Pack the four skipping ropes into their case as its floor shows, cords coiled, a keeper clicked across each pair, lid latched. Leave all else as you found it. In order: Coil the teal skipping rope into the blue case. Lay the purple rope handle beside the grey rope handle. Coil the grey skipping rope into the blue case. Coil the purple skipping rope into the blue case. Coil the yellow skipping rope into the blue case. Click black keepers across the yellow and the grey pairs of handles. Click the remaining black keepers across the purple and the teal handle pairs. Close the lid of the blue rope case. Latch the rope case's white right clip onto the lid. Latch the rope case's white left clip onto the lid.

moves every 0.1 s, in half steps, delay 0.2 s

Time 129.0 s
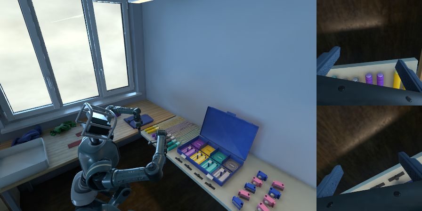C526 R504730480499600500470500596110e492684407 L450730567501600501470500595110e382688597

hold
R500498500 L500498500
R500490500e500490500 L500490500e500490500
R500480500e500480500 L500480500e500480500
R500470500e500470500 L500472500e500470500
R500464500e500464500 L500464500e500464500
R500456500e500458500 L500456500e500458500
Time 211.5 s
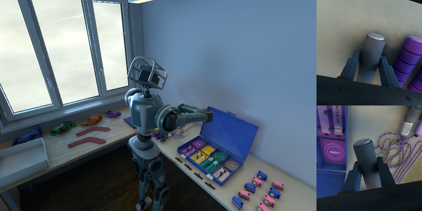C526 R556721575509598515414500551030e587652503 L511770585500600500438500579031e470670629

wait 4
L500498500
L498494500498500502500
L493482495493502509500
L486468488487502518500
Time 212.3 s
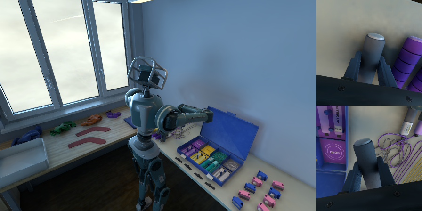C526 R556721575509598515414500551030e587652503 L511770585500600500438500579030e470670630

L481454483481500523500
L482442487480500525500
L487426492480502527500
L494414499482502525500e502454514
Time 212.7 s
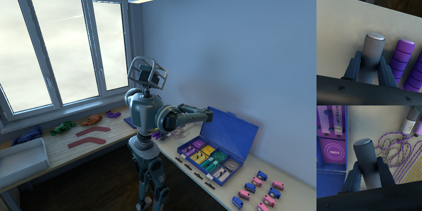C526 R556721575509598515414500551030e587652503 L507762582486598489439500579030e470665632

L499416508485502519500e498456512
L507424517491502509500e488458514
L512440528503506493500
R500496500 L518454536513510478500
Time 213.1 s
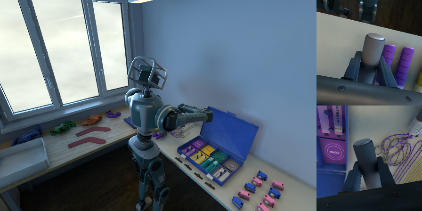C526 R556721575509598515414500551030e587652503 L507743584471593478440501580030e469655635

R505476503504500497500 L521462541518512471500
R511450506509500495500 L525462547519512469500
R518418509513500492500 L526462549519512469500
R520392511517500489500e513440482 L525462547518512471500
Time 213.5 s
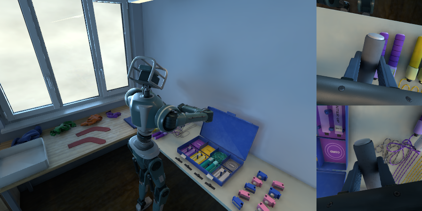C526 R557717575511598517414500551030e588649502 L510734591485598489447502585030e462648638

R520378511519500489500e513434480 L525460545518512471500
R518372511519500489500e507434481 L527454544517512469500
R518370509520502487500e503434481 L528442550514514474500
R514368510522502486500 L531428558511514480500
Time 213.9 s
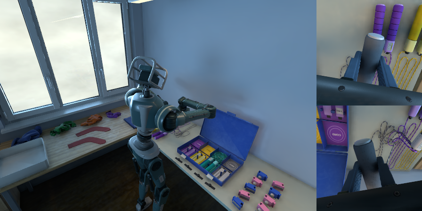C526 R561694578518594530414500551030e591636498 L516726601507600503455501589030e452642639

R511368508522502486500e500468488 L536410563507516483500e455460499
R511368508522502486500e495440483 L538398563505516483500e455460495
R513372508522502486500e491426479 L535390555505516481500e457466495
R511368506522502484500e489434479 L527382546507514481500e461470494
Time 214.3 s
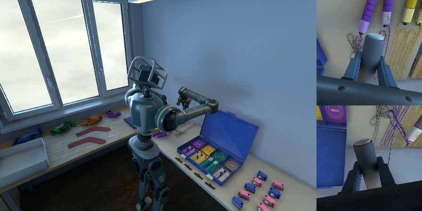C526 R564662580528584545415500553030e590624494 L524706616525596508467501594030e442635639

R511370506522502486500e487448484 L524376537509508478500e462474492
R513368506522502486500e485450484 L522374527508500474500e466476491
R517368505522502486500e484452486 L517372520508498474500e468478491
R517368503522502484500e482452487 L514370514506498475500e474478492
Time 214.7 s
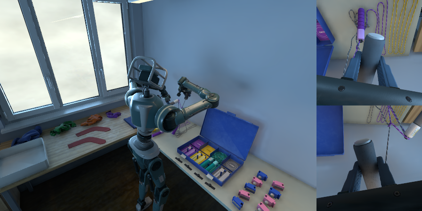C526 R567637581536574557416500554030e588611490 L529683623539592511474500596030e434629637

R517368503522504484500e480452489 L512368512506498475500e480478491
R517368505522504484500e477454493 L512368510506498475500e487476492
R519366505522504484500e475456496 L512368510508498474500e493474493
R523368503522506484500e475460496 L512368512508498474500
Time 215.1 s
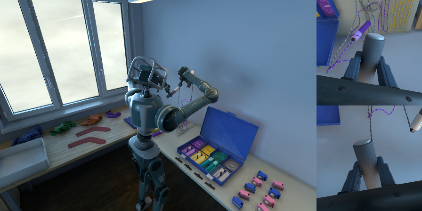C526 R570608582545560566417500556030e583601488 L531654626555582516472500596030e429624635

R526370496524506484500e476464491 L512368512507498477500
R529370491524504482500e478466489 L510366515506498475500
R537374480524504482500e483472482 L510368515508496474500
R546380469524506482500e490480475 L511370517510496474500
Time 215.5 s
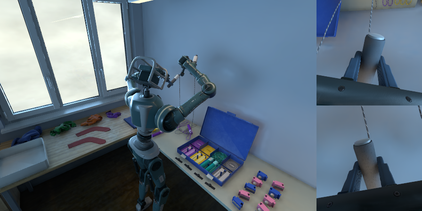C526 R576579582553543573419500559030e578593486 L534625629569570521471500596030e430618634

R557390453520508485500e493484469 L509368519510494474500
R564402440516510487500e495486466 L509368521510494474500
R570412429513512490500e496490462 L510366523510496474500
R575424420509512493500e498492462 L508366525510496474500
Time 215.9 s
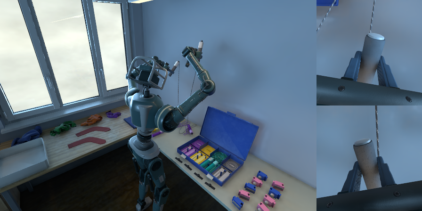C526 R586554574561525576422500563030e576589480 L536596632580554528467500595030e433610632

R580438413507512493500e502498457 L504366528510494472500
R581446409507512493500e505502455 L503366532510492470500
R581452407505512493500 L498370537510490472500
R579454407505512495500 L491374544510486476500
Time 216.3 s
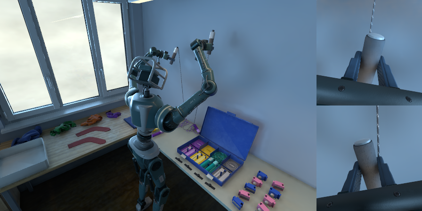C526 R603539557568516571428501569030e576588471 L537567638587535534464500593030e439602629

R579456407507512495500 L482380555511482480500
R579456409507512493500 L476384564511478482500e527450465
R579456409507510493500 L470392569509476482500
R572458414505510495500 L468400570510476484500
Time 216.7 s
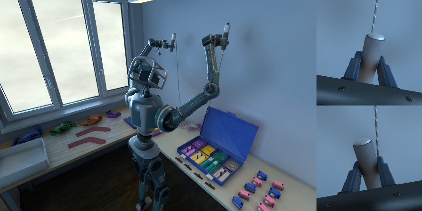C526 R620529537575510566434500575030e577589464 L534540648587518545454499589030e445592623

R554468433505508495500e490488487 L472426557508480487500
R536480458503506495500 L480450540507486491500
R517488479502504498500 L489476522503492495500
hold
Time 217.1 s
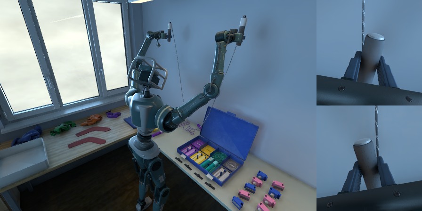C526 R635521519579504561439500579030e575587462 L528520662580505559441500580030e451584616

R500500502
L500500500
hold
hold
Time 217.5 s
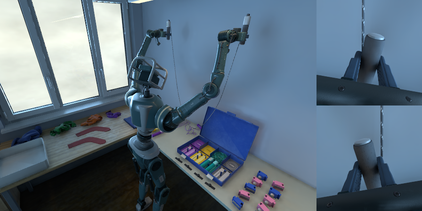C526 R636520519580504561439500580030e575587462 L527519663579505561439500580030e452584616

hold
hold
hold
hold
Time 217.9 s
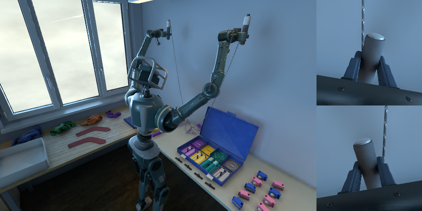C526 R636520519579504561439500580030e575587462 L528519663580505560439500580030e452584616

hold
hold
hold
hold
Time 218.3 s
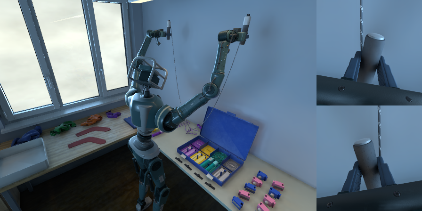C526 R636520519579504561439500580030e575587462 L528519663580505560439500580030e452584616

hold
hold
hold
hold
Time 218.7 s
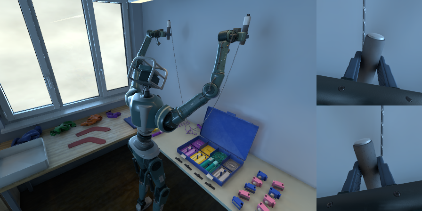C526 R636520519579504561439500580030e575587462 L528519663580505560439500580030e452584616

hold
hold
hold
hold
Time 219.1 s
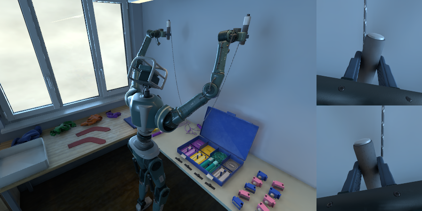C526 R636520519579504561439500580030e575587462 L528519663580505560439500580030e452584616

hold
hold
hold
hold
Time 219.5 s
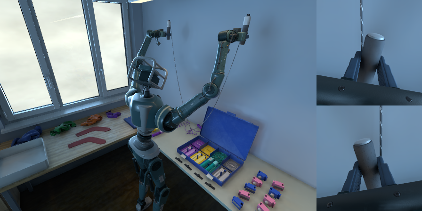C526 R636520519579504561439500580030e575587462 L528519663580505560439500580030e452584616

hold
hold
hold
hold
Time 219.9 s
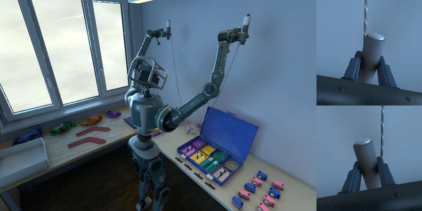C526 R636520519579504561439500580030e575587462 L528519663580505560439500580030e452584616

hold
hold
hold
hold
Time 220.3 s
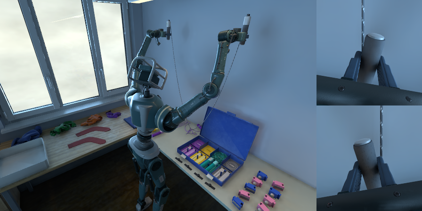C526 R636520519579504561439500580030e575587462 L528519663580505560439500580030e452584616

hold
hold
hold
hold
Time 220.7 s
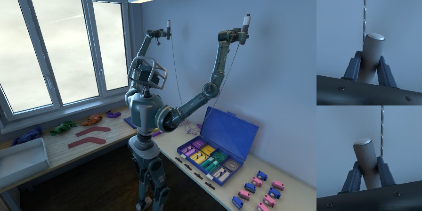C526 R636520519579504561439500580030e575587462 L528519663580505560439500580030e452584616

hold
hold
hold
R505500479500506500500 L481500511500494500500
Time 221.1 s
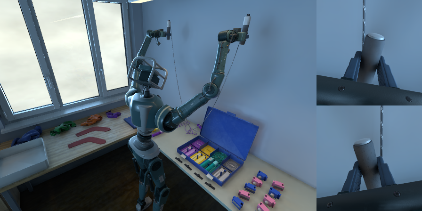C526 R636520519579504561439500580030e575587462 L528519663580505560439500580030e452584616

R513498453500514500500 L460500526500486500500
R522498422500524500500 L433498541500478498500
R528498403500530500500 L415498552500470500500
R532500390500532500500 L404500561500466500500e464500500
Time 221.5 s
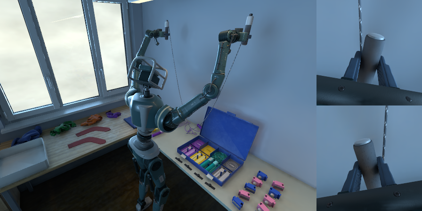C526 R639520510585504552448500585030e574587459 L520519668574504568432500574030e449584617

R532500390500532500500 L404498559500466500500e465500497
R531500388500534500500 L402500560500466500500e471500498
R530498390500534500500 L400500560500466500500
R525498389500534500500 L397500556500466500500
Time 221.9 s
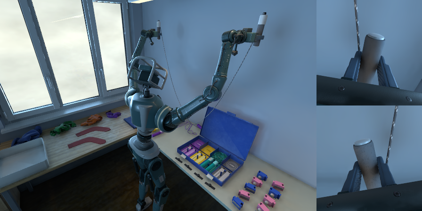C526 R646520486595504530470500595030e573588452 L499519681554504584416500554030e442585616

R517500386500534500500 L396500548500468500500
R507500386500530500500e487502468 L392500537500470500500
R499498387500528500500e483500468 L391498527500472500500
R493498386500526500500 L388498523500474500500
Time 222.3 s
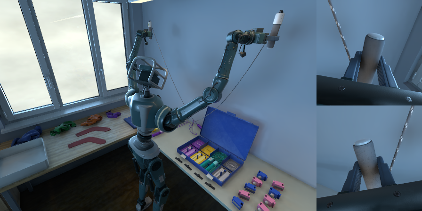C526 R650520462600505507493500600030e571588447 L476519691533504594406500533030e437585616

R491500386500526500500 L388500521500474500500e483510505
R489500386500526500500 L390500521500474500500e491510505
R489500388500526498500 L392502521500474500500e488506502
R487500389500526498500 L392500519500474502500e490500498
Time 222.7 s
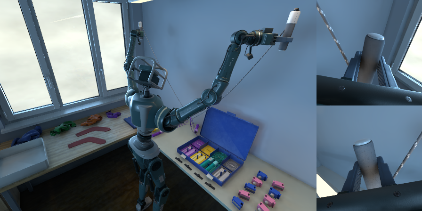C526 R648520437599505487513500599030e568588441 L452519696514505599401501514030e433587616

R487500387502526500500 L387498517500474502500e493494493
R487498391502526500500 L391498517500474500500e494488485
R488498399500524500500 L399500515502476500500e495482481
R490500421498520500500 L421500512502482500500e501482480
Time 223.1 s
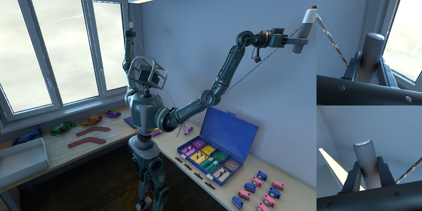C526 R645520412595504469531500595030e565587437 L428519700495505600400500495030e431585615

R492500447500514500500 L447500508500488500500e505482481
R496498472 L474498504500492500500
R501500492
L500500502
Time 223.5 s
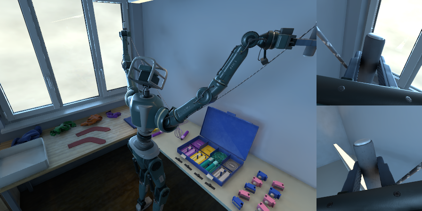C526 R644520399591505459541500591030e561583438 L415519702485504599401500485030e431582611

hold
hold
hold
hold
